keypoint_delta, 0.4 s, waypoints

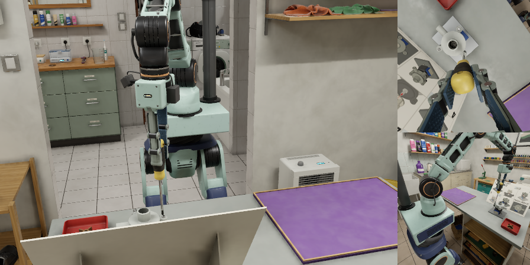R -100 358 861, 0 100 1, 27 0 96, 31. Base. Camera 636, -1 34 94, 100 2 0

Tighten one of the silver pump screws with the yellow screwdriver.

R499500500526500532478500468 B500500500
